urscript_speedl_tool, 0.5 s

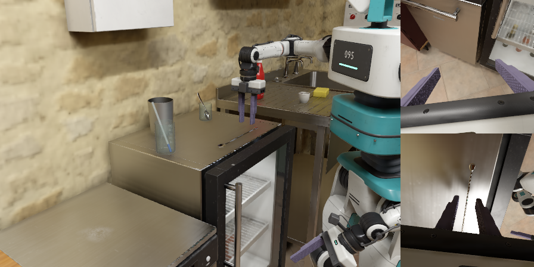R 182 428 1383, 0 100 0, 80 0 -60, 38. L 283 749 864, -70 71 11, 8 -8 99, 128. Camera 1364, 0 33 94, 100 1 0

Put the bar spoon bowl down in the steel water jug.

speedl(in_tool([0.000, 0.000, 0.084, 0.00, 0.00, 0.00]), a=5) # right
rq_move(179) # right
speedl(in_tool([0.000, 0.000, 0.000, 0.00, 0.00, 0.00]), a=5) # left
rq_move(0) # left
